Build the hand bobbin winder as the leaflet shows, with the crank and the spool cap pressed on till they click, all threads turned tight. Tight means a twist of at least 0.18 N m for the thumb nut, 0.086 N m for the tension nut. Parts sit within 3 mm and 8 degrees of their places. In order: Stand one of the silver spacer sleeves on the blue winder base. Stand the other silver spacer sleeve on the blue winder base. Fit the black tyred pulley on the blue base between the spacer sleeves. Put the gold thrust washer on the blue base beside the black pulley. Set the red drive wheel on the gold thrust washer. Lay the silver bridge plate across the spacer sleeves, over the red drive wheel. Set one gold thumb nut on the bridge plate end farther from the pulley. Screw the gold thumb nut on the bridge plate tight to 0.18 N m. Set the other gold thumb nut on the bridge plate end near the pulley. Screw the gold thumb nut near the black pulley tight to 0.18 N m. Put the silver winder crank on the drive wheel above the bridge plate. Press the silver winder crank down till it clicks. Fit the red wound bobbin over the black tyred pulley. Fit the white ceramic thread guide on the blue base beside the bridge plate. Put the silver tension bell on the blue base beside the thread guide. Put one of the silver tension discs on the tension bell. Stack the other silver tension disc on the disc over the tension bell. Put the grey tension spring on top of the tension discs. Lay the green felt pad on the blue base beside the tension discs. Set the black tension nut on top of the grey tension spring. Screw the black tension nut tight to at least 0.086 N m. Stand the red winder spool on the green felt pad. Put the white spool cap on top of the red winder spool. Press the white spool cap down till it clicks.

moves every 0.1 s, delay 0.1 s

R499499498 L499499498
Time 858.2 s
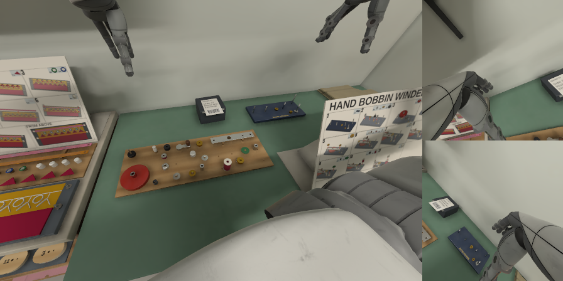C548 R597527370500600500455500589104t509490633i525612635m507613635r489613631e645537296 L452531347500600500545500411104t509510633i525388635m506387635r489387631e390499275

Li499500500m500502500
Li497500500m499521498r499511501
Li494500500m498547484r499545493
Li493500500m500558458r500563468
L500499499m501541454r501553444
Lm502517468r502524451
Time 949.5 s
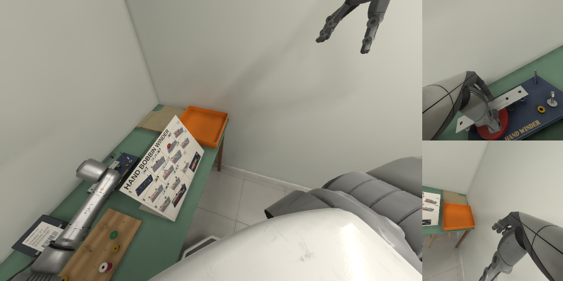C548 R597527371500600500455500589104t509490633i525612635m507613635r489613631e645537296 L367664336499598518595506471012t517468622i518429624m507451568r489454561e393624231

L500501499
L500501499
L500501499
L500501499
L500501498
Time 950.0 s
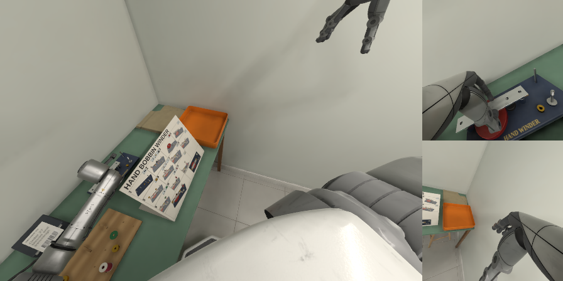C548 R598527371500600500455500589104t509490633i525612635m507613635r489613631e645537296 L368666336499598518595506471012t517468622i518429624m507451568r489454561e394624231

L499501498
hold
L499500499501501500500e497498500
L500501499e497498500
L500501499
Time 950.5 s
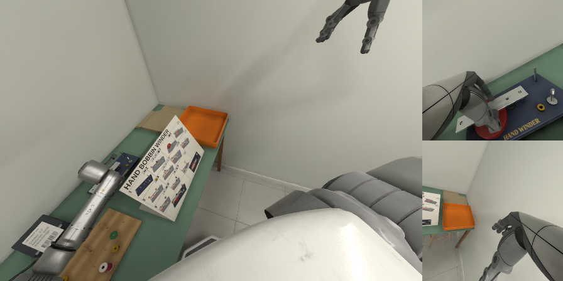C548 R598527371500600500455500589104t509490633i525612635m507613635r489613631e645537296 L367667336500598519595506470012t517468622i518429624m507451568r489454561e393624230

L499501499500499500500
L499501499
L500501499
hold
hold
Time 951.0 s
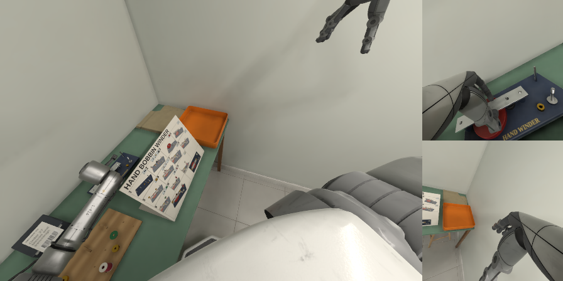C548 R598527371500600500455500589104t509490633i525612635m507613635r489613631e645537296 L368668336499598518595506470012t517468622i518429624m507451568r489454561e393624230

hold
L500501499
L500503499
L500503499
L499503499
hold
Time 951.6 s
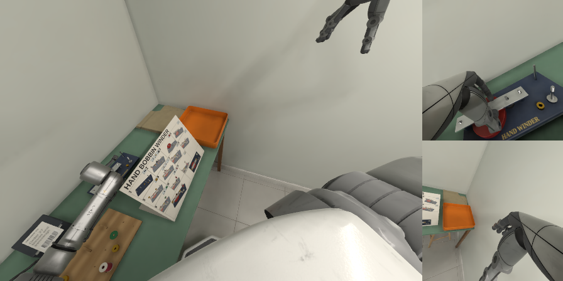C548 R598527371500600500455500589104t509490633i525612635m507613635r489613631e645537296 L368669336499598518595506471012t517468622i518429624m507451568r489454561e394625230

L500500499
hold
hold
Lt501495499i500505498
L500500499500501500500t500500499i500501500
Lt500501500i500499500
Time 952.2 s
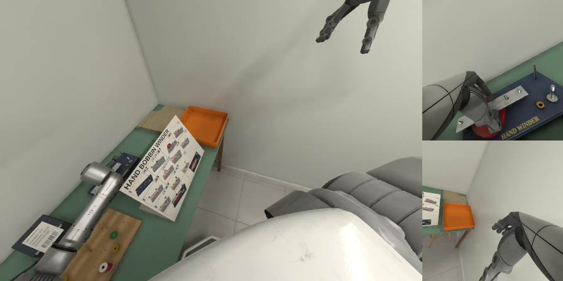C548 R598527371500600500455500589104t509490633i525612635m507613635r489613631e645537296 L368670337499598519595506470012t517468622i518429624m507451568r489454561e394625230

hold
Lt500502500i500498500
L499499499i500498500
L499495499t499506500i499494500m500500501r500500501
L499491498500499500500i499496500m500501505r500502505
L500487498m500500506r500503507
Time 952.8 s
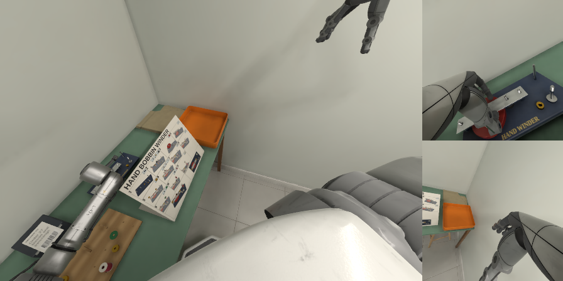C548 R597527371500600500455500589104t509490633i525612635m507613635r489613631e645537296 L367669337499598518595506470019t516473622i518424624m507451569r489454561e394624230

L500484499t500501500m500500506r500502507
L499480499m500500506r500501505
L499478499m500501505r500500503
L500485498i500500499m500501504r500500502
hold
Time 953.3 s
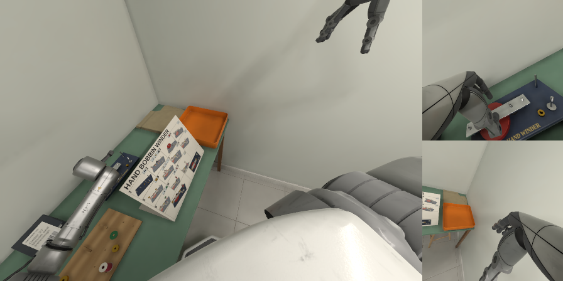C548 R597527371500600500455500589104t509490633i525612635m507613635r489613631e645537296 L367659337499598519595506470021t516475622i517423624m507452578r489457570e392623231

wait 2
Lt500501501i500499502m500500501
Lt498506506i500491508m499499512
Lt496518511i502478512m498485537
Lt494529510i506471509m499462550
Lt495526504i505478503m499439539
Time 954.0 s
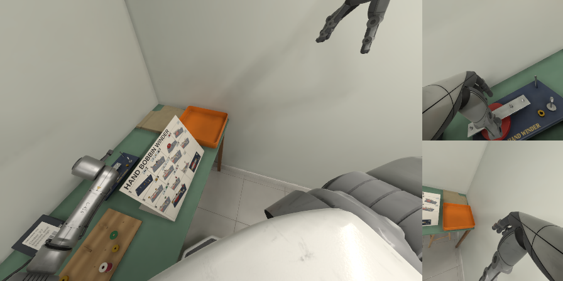C548 R597527371500600500455500589104t509490633i525612635m507613635r489613631e645537296 L368659336499598518595506470044t513487632i518406635m505447607r489457571e392623231

Li506488499m502456517
Lt499508498i504495499m502473502
Lm502489499
Lm500493500
hold
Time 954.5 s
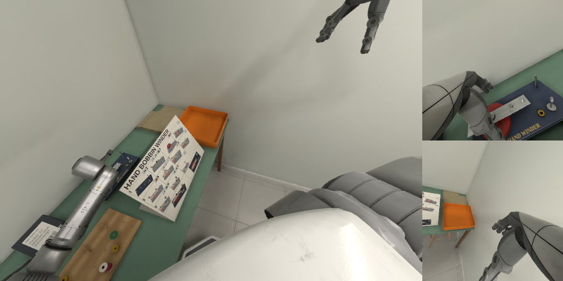C548 R597527371500600500455500589104t509490633i525612635m507613635r489613631e645537296 L368659336499598518595506470104t509510633i526387635m507389635r489457571e392623231

L500498493t501494501i500505501m500506501e495498496
L500495483499501500500t502490501i500508501m500510500e493498486
L500493469499502499500t502488501i500510500m500512500e493500474
L500493456498503499500t502489500i500510500m500511500e492501461
L501494449498504500500t502490500i500510500m500510500e492499454
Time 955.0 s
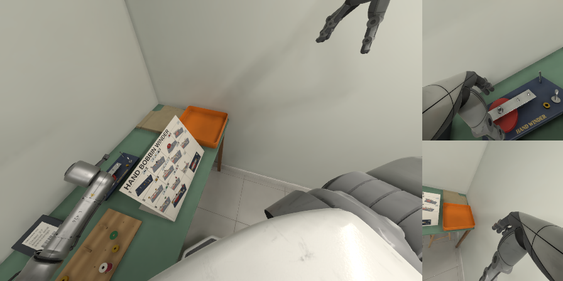C548 R598527370500600500455500589104t509490633i525612635m507613635r489613631e645537296 L368656324500599517594505468081t511497634i525399636m507400635r489457571e389623219

L502494447497504500500t502490500i500510500m500510500e492496452
L501494446497504500500t502489500i500510500m500510500e492493451
L501495446496505500500t502490500i500510500m500511500e493490450
L502495446496505500500t502490500i500511500m500511500e494487450
L502496446496505499500t501491500i500511500m500510500e495483449
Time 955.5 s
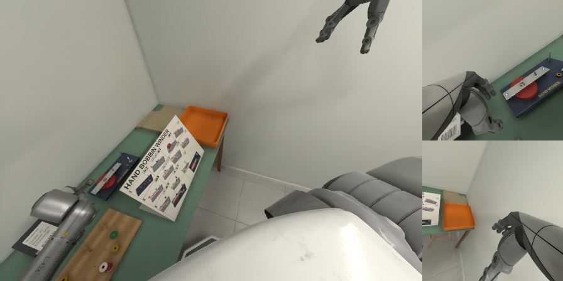C548 R598527371500600500455500589104t509490633i525612635m507613635r489613631e645537296 L369653296500599512591505460049t513481634i525416636m507417635r489457571e385619192

L501498446496505499500t500498500i500505500m500505500e498481448
L501501446496505500500t500498500i500504500m500503500e501478447
L501506447497505500500i500503500e504476447
L502510448497505500500t501488498i499508499m500507498r500500498e507475449
L502513448497504501500t500499500i500501500m500501500r500500501e510474451
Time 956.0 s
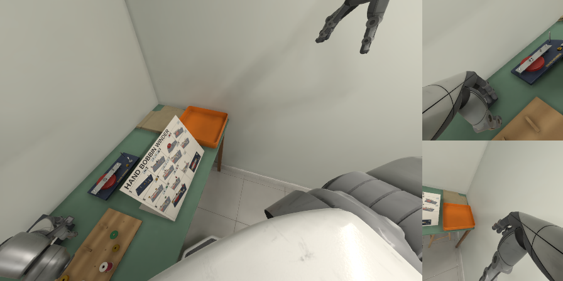C548 R597527371500600500455500589104t509490633i525612635m507613635r489613631e645537297 L370655271501600506588502452037t514477634i525424636m507423635r489457571e386609169

L501514448497504501500t500500501r500500501
L502515449497504500500t499504501r500500501
L502515451497503500500
L501515459498503500500
L501515471
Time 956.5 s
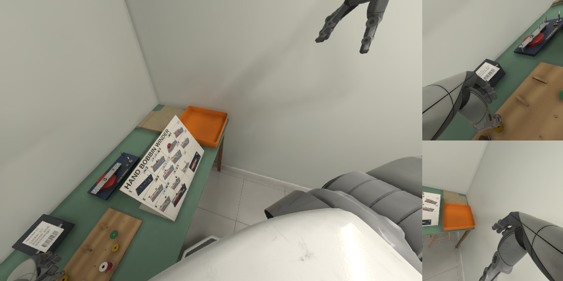C548 R597527371500600500455500589104t509490633i525612635m507613635r489613631e645537297 L371663242501600501584500445034t514475634i525424636m507424635r489457571e395593142

L500514484e510497490
L500513493499500501500e505503498
L500510498
L500505500500500500500
hold
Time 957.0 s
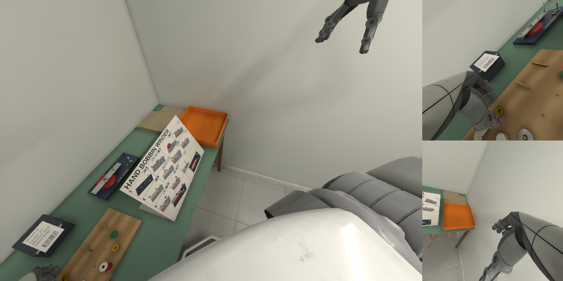C548 R597527371500600500455500589104t509490633i525612635m507613635r489613631e645537297 L372669238500600500583500444034t514475634i525424636m507424635r489457571e399593139

L500499499
hold
L500502498
L500506498
L500510498
L500511498
L500509498
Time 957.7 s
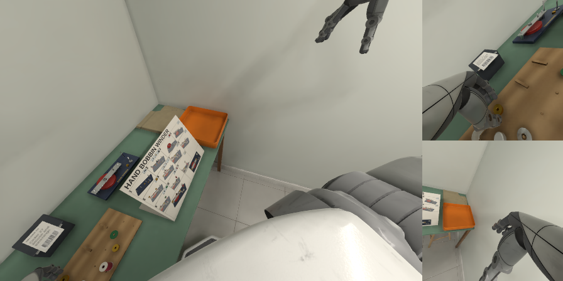C548 R597527371500600500455500589104t509490633i525612635m507613635r489613631e645537297 L372671238500600500583500444034t514475634i525424636m507424635r489457571e400595139

L500507499
L499505499
hold
hold
hold
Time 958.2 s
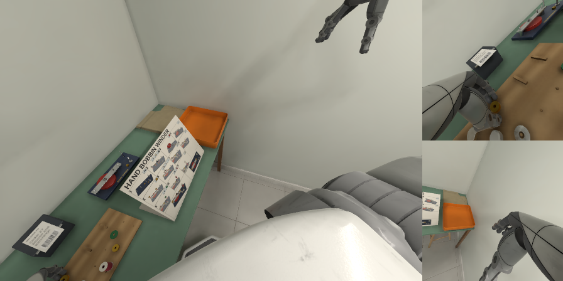C548 R597527371500600500455500589104t509490633i525612635m507613635r489613631e645537297 L372675238500600500583500444034t514475634i525424636m507424635r489457571e401597140

Lt501495500i500505500m500504500
Lt501494500i500506500m500505500
Lt501494500i500506500m500505500
Lt501495500i500506500m500505500
Lt501496500i500506500m500505500
Lt500501500i500502500m500505500
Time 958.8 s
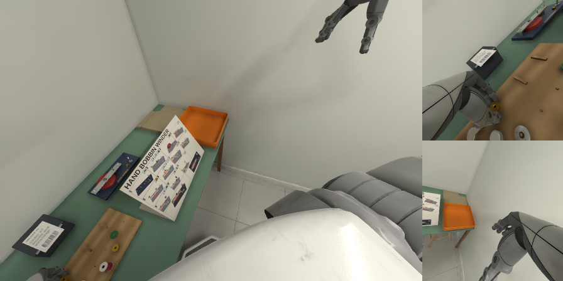C548 R597527371500600500455500589104t509490633i525612635m507613635r489613631e645537297 L372675238500600500583500444020t515469635i526432636m507432636r489457571e401597140

Li500501499m500506500
Lt501494499i499505499m500502499
Lt501487497i499507498m500502498r500500497
Lt502486496i499507498
Lt501487497i499507498m500504498r500500497
